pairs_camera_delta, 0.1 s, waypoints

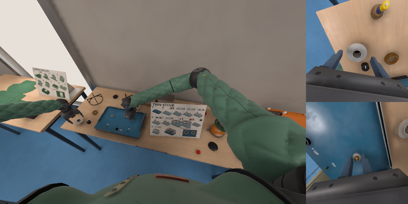R -184 146 906, 0 66 75, 39 -69 61, 25. L -683 153 918, 0 65 76, 64 -58 50, 84. Base. Head -4 49. Camera 858, 1 -65 -76

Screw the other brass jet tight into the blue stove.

R: position x=+0 y=+0 z=+0 | L: position x=+0 y=+0 z=+0 rotation rx=+0.0 ry=+0.0 rz=+0.0 | base forward=+0 left=+0 turn_left=+0.0 | head pan=+0.2 tilt=-0.5
